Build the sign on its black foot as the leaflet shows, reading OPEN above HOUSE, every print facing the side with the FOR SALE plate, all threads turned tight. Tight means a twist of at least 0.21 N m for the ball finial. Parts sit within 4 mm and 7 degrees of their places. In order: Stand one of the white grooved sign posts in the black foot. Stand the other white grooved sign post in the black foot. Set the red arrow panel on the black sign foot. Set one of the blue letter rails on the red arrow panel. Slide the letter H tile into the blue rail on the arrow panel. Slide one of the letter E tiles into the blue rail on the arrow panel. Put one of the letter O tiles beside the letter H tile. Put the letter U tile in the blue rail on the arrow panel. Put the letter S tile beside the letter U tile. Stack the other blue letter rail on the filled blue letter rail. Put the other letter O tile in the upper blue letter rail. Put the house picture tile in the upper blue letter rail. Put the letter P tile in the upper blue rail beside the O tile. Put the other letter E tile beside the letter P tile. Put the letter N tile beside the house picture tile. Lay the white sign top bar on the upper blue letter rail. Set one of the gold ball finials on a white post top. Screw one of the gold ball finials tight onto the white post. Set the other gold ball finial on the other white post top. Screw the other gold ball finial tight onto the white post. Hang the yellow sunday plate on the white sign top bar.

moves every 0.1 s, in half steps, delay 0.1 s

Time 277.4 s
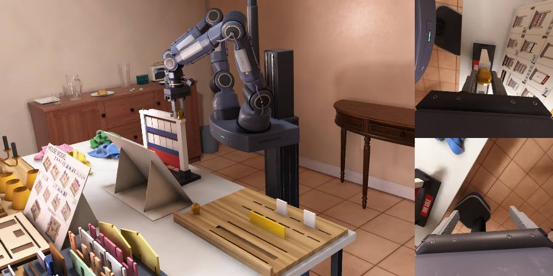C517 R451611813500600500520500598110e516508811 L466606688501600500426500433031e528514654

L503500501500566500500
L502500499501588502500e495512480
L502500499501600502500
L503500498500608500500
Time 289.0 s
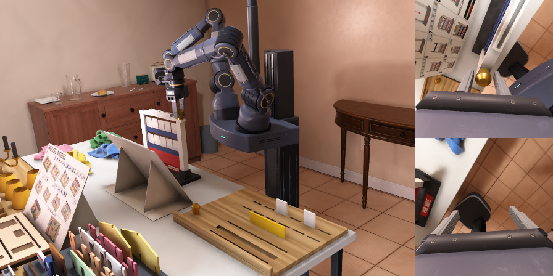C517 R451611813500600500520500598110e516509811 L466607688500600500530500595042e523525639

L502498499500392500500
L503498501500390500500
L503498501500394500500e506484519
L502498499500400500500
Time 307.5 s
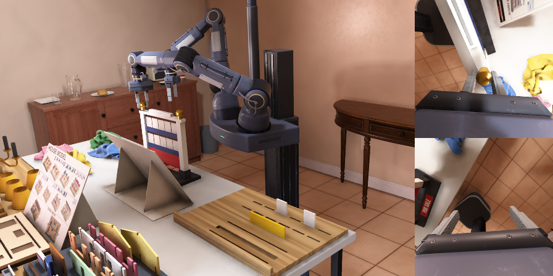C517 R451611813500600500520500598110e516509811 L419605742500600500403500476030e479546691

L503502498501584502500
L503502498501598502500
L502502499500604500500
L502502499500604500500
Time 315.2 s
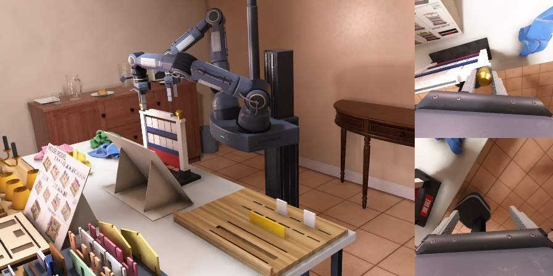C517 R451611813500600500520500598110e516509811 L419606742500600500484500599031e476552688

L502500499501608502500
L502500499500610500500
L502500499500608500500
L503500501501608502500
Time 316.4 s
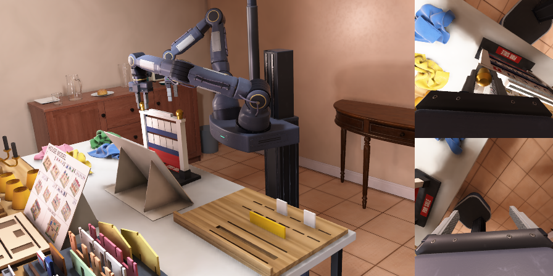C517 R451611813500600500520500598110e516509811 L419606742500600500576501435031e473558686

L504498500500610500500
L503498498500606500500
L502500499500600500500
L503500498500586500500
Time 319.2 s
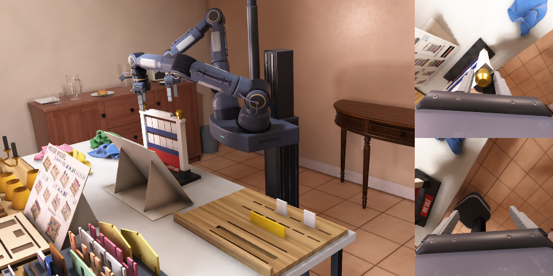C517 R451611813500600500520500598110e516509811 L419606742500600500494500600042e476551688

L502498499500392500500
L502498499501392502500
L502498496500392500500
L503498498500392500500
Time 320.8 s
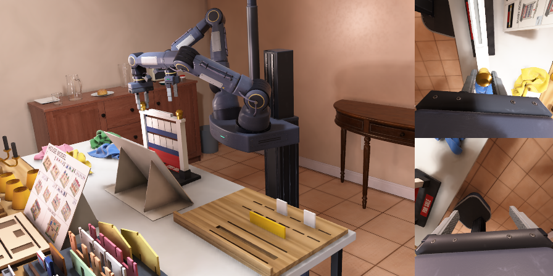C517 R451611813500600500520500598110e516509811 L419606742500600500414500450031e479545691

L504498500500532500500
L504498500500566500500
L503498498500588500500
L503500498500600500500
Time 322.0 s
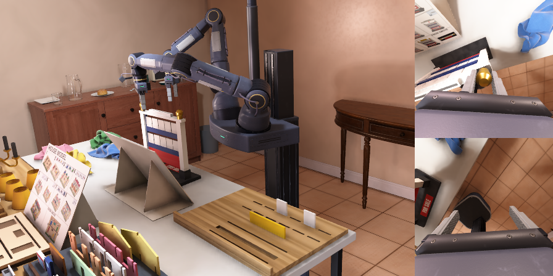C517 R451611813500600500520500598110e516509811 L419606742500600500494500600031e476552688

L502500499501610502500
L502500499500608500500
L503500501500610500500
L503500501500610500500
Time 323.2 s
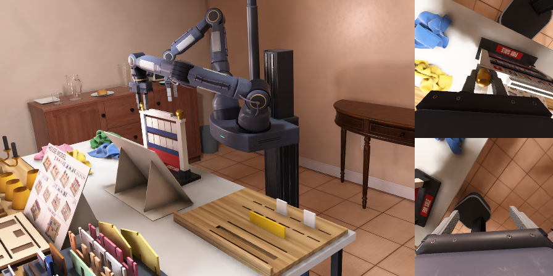C517 R451611813500600500520500598110e516509811 L419607742500600500569500428031e473558686

L502500499500610500500
L503500498501608502500
L503500498501600502500
L503500498498588501500
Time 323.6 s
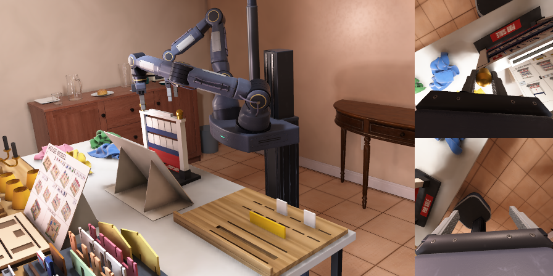C517 R451611813500600500520500598110e516509811 L419607742500600501498501400031e473559685

L502500499498564501500
L503498501500538500511
hold
L503498498500496500500
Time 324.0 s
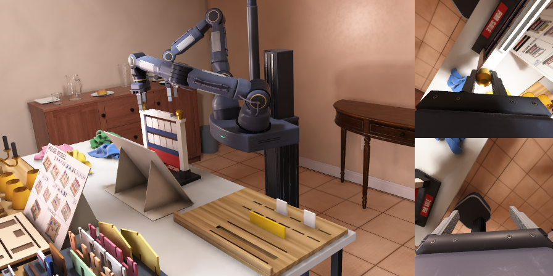C517 R451611813500600500520500598110e516509811 L419607742500600500466500406033e472560686

L503498498500468500500
L503498498500440500500
L502498499501416502500
L502498499501400502500
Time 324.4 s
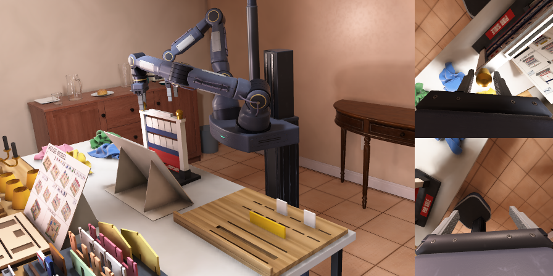C517 R451611813500600500520500598110e516509811 L419607742500600500506500400042e473559686

L503498498502394499500
L504498500502392499500
L503498498500390500500
L502498499500392500500
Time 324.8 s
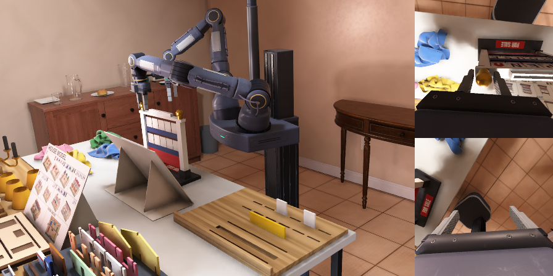C517 R451611813500600500520500598110e516509811 L419607742500600500577500436042e473557686

L502498499500394500500
L503498498500390500500
L503498498501390502500
L503498498501394502500
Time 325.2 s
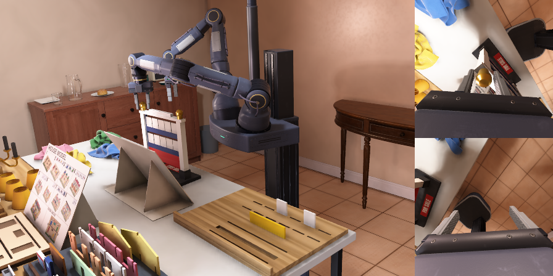C517 R451611813500600500520500598110e516509811 L419607742500600500599500512042e474555686

L503498498502394499500
L502500499502392499500
L503500501500392500500
L504498500500392500500
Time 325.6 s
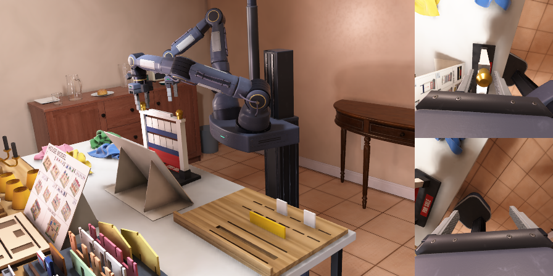C517 R451611813500600500520500598110e516509811 L419607742500600500560500580042e475553687

L503496498500394500500
L501498497500392500500
L502498499500390500500
L503498498500392500500
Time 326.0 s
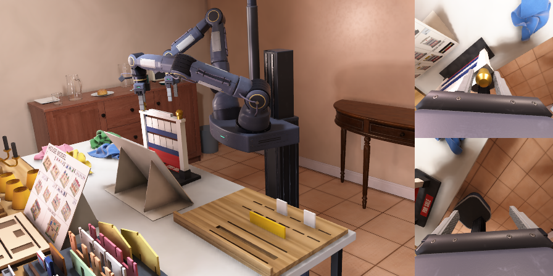C517 R451611813500600500520500598110e516509811 L419607742500600500484500599042e476551688

L503498498500390500500
L504498500500390500500
L502498499500392500500
L503498498500392500500
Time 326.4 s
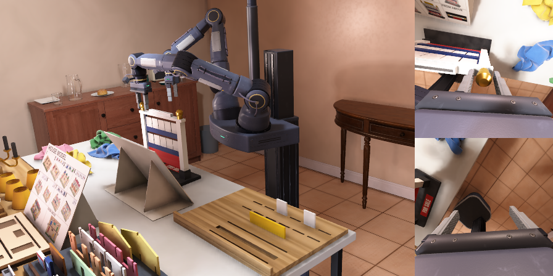C517 R451611813500600500520500598110e516509811 L419607742500600500416500555042e477549689

L503498498500394500500
L504498500500394500500
L502498499500402500500
L502498499500412500488
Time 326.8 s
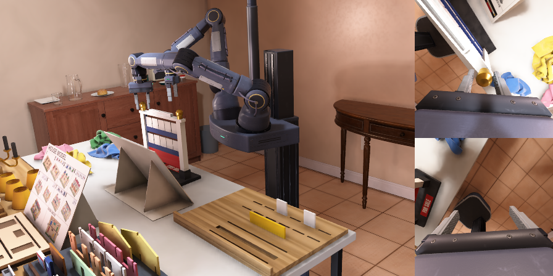C517 R451611813500600500520500598110e516509811 L419607742500600500402500481042e479547691

L503498498501438502500
L503498498501462502500
L503498498500482500500
hold
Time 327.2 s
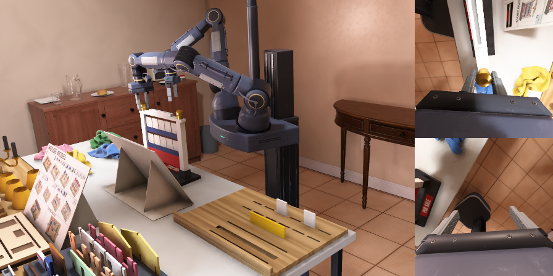C517 R451611813500600500520500598110e516509811 L419607742500600500414500450031e479545691

hold
hold
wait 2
L502500499500532500500
L502500499500566500500
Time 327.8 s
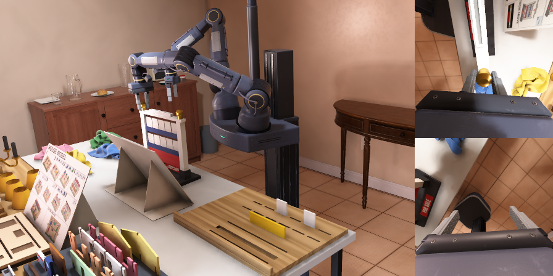C517 R451611813500600500520500598110e516509811 L419607742500600500410500457031e479546691

L502500499500590500500
L502500499500600500500
L502500499500606500500
L502500499500610500500
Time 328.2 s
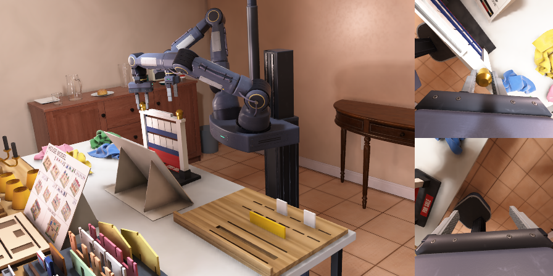C517 R451611813500600500520500598110e516509811 L419607742500600500404500528031e478548690

L503500498501610502500
L503500498501610502500
L502500499500608500500
L502500499498606501500
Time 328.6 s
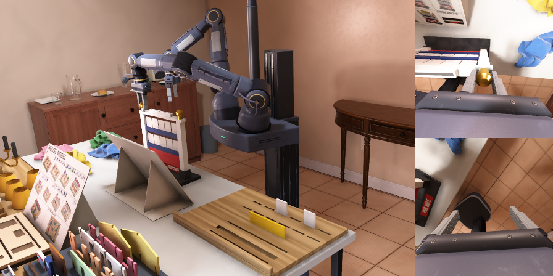C517 R451611813500600500520500598110e516509811 L419607742500600500455500589031e476551688

L502500499498608501500
L502500499500608500500
L502500499500608500500
L502500499501610502500
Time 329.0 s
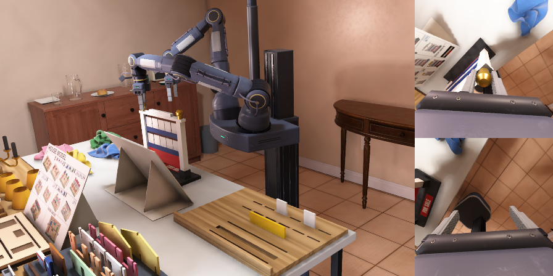C517 R451611813500600500520500598110e516509811 L419607742500600500533500594031e475553687

L502500499501610502500
L502500499500608500500
L502500499500608500500
L504500500500610500500
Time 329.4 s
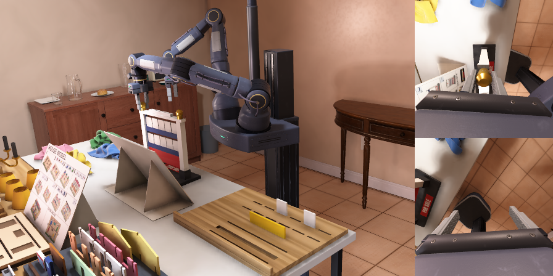C517 R451611813500600500520500598110e516509811 L419607742500600500592500539031e474555686

L504500500500608500500
L502500499500606500500
L502498499500608500500
L502498499500608500500
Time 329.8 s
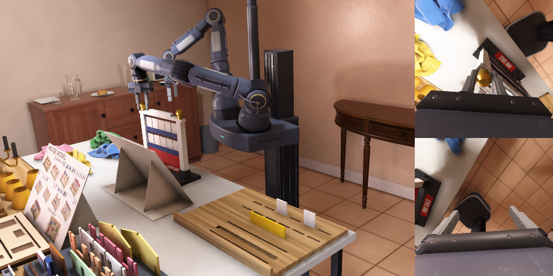C517 R451611813500600500520500598110e516509811 L419607742500600500592500461031e473557686

L502500499501610502500
L502500499501608502500
L502500499498610501500
L503498498498608501500
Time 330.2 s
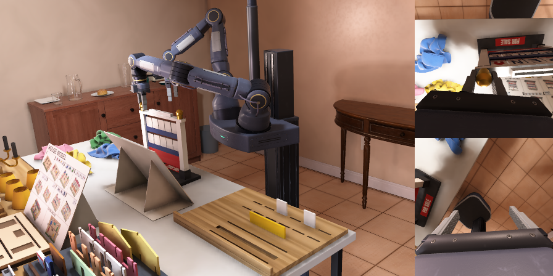C517 R451611813500600500520500598110e516509811 L419607742500600500535500406031e473559686

L504498500500600500500
L502498499500586500500
L502498499500564500500
L503498501500536500511
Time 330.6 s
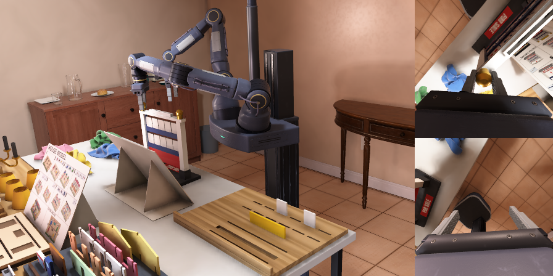C517 R451611813500600500520500598110e516509811 L419607742500600500472500404031e472560686

hold
L502498499501496502500
L502498499501468502500
L503498498500442500500
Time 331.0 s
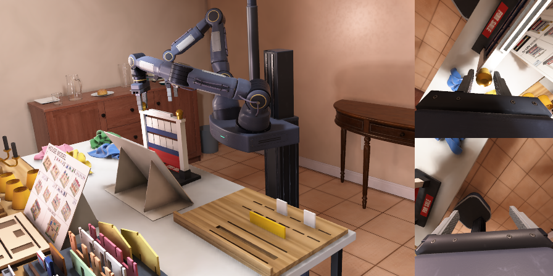C517 R451611813500600500520500598110e516509811 L419607742500600500476500403042e472560685

L503498498500420500500
L503498498500402500500
L504498500502396499500
L503498498502396499500
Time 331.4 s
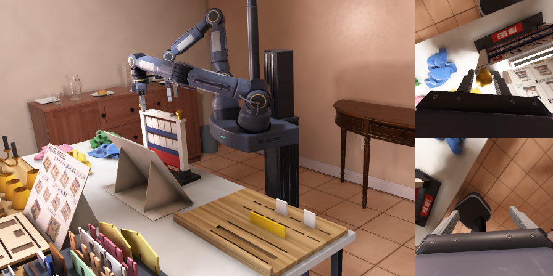C517 R451611813500600500520500598110e516509811 L419607742500600500542500409042e473559686

L503498498500394500500
L502498499500396500500
L502500499500396500500
L503500498500392500500
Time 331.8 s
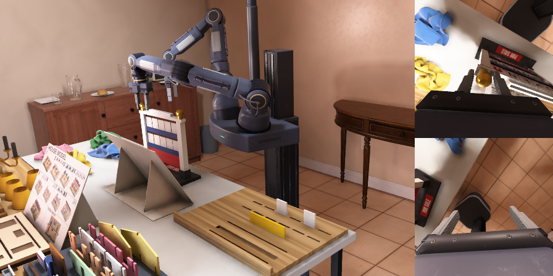C517 R451611813500600500520500598110e516509811 L419607742500600500594500466042e474557686

L503498498501396502500
L503496498501394502500
L502498499500396500500
L503498501502394499500
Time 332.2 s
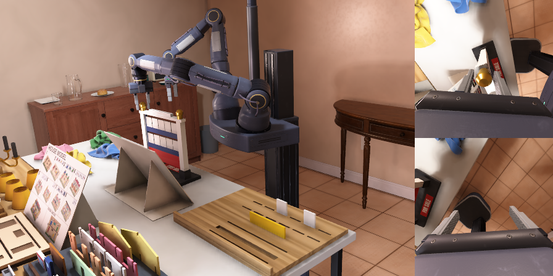C517 R451611813500600500520500598110e516509811 L419607742500600500590500543042e474555687

L503498498500394500500
L503498498500396500500
L502498499500396500500
L502498499500396500500
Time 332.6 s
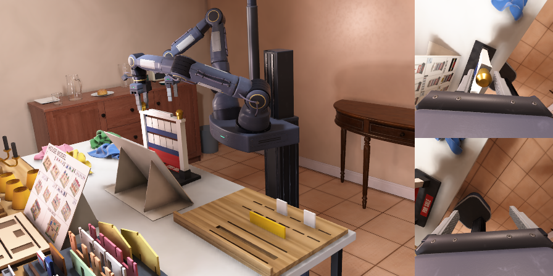C517 R451611813500600500520500598110e516509811 L419607742500600500532500595042e475553688

L503498498501396502500
L503498498501394502500
L503498498500404500500
L502498499500414500487
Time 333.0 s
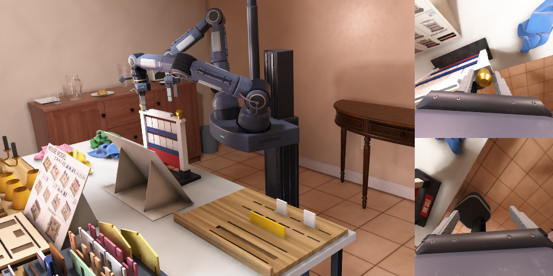C517 R451611813500600500520500598110e516509811 L419607742500600500457500590042e476550688

L503498501500440500500
L503498498500462500500
L503498498500484500500
hold
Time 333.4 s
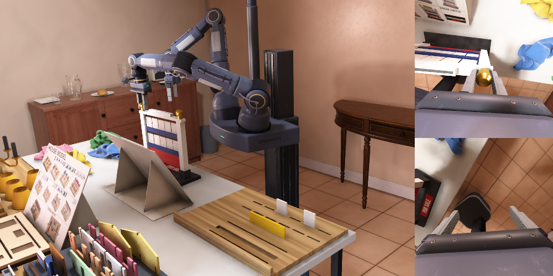C517 R451611813500600500520500598110e516509811 L419607742500600500431500573031e477550689

hold
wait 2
L502498499500530500500
L502500499500562500500
L503500498500586500500
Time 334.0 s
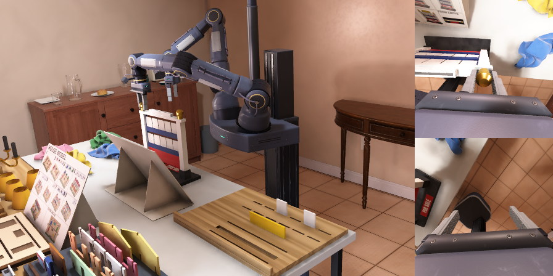C517 R451611813500600500520500598110e516509811 L419607742500600500449500586031e477550688

L503500498500600500500
L502500499500606500500
L502500499500606500500
L503500501500606500500
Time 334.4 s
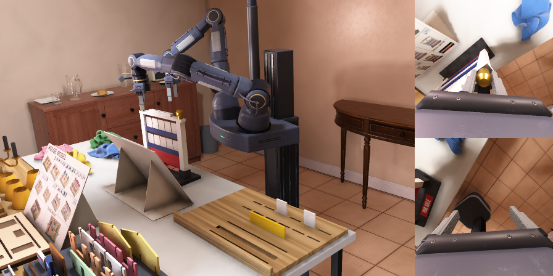C517 R451611813500600500520500598110e516509811 L419607742500600500523500597031e475553687

L502500499500606500500
L502500499501604502500
L502500499501606502500
L502500499500606500500
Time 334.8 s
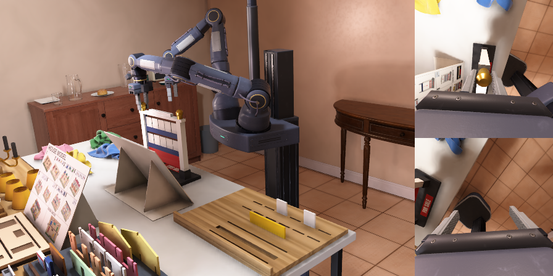C517 R451611813500600500520500598110e516509811 L419607742500600500585500553031e474555686

L503500501500606500500
L503500501500604500500
L502500499500602500500
L502500499501596502500
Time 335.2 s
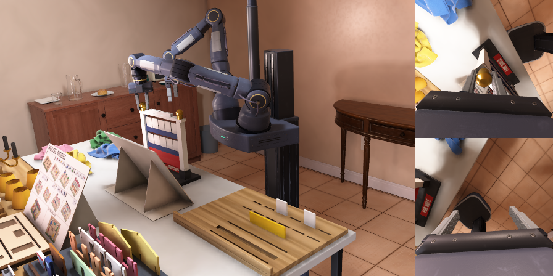C517 R451611813500600500520500598110e516509811 L419607742500600500597500477031e474557686

L502500499501586502500
L502500499500560500500
L502500499500536500500
L504498500500518500500
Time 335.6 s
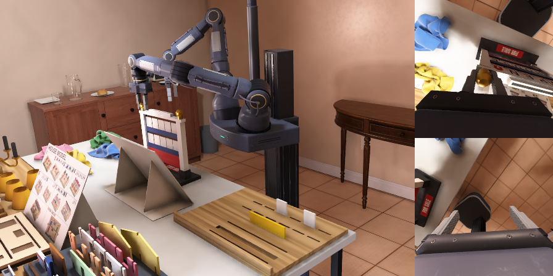C517 R451611813500600500520500598110e516509811 L419607742500600500576500435031e473558686

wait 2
L502498499
hold
L502498499501500502492
hold
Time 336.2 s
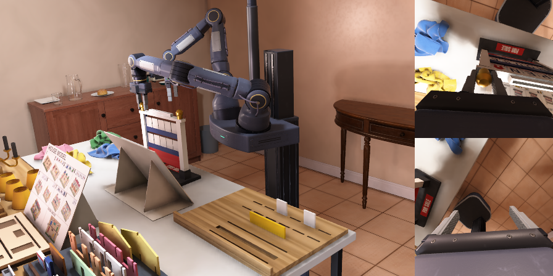C517 R451611813500600500520500598110e516509811 L419607742500600500574500433031e473558686

L501498497
L502500496500510500500
L503500498500522500500
L503500498498526501500
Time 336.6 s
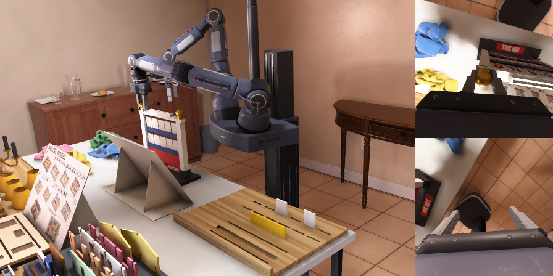C517 R451611813500600500520500598110e516509811 L419607742500600501569501428030e473558685

L502500499498526501500
L501498497500526500500
L501498497500528500500
L502500499500528500500
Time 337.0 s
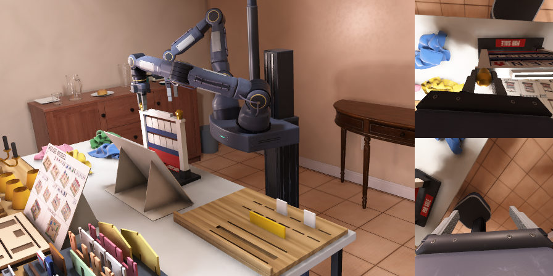C517 R451611813500600500520500598110e516509811 L419607742500600501553501415030e473559685

L503500498498526501500
L503498498498522501500
L501498497500516500500
L501498497500510500500
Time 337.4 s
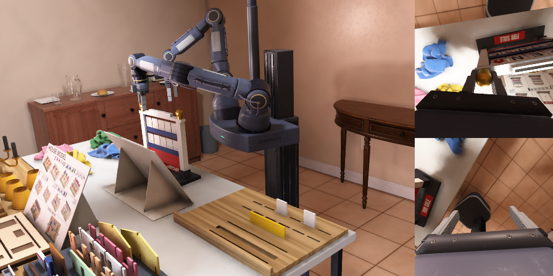C517 R451611813500600500520500598110e516509811 L419607742500600501540501408030e473559685

hold
hold
L503500498500502500516
hold
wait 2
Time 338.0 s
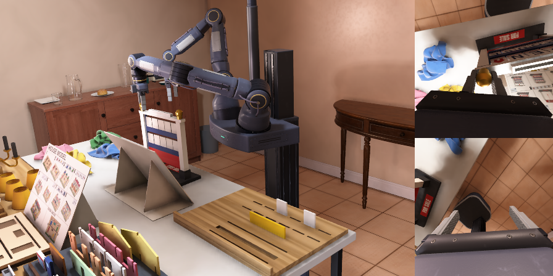C517 R451611813500600500520500598110e516509811 L419607742500600501539501408031e473559685

L502498499
hold
L504496500
L504488500
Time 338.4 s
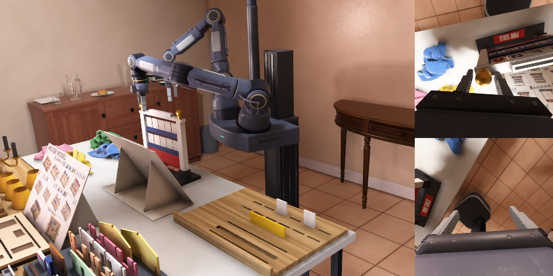C517 R451611813500600500520500598110e516509811 L419607742500600501538501408046e473559685

L503476498
L503456498
L503440494
L508444473498498501500
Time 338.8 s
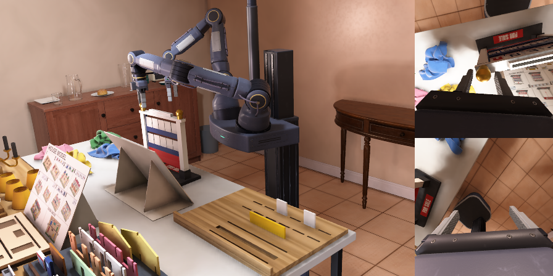C517 R451611813500600500520500598110e516509811 L419600741500600501538501408046e474555687

L513458446498494501500
L518482418500484500500
L523502402502474499500
L526518400502460499500
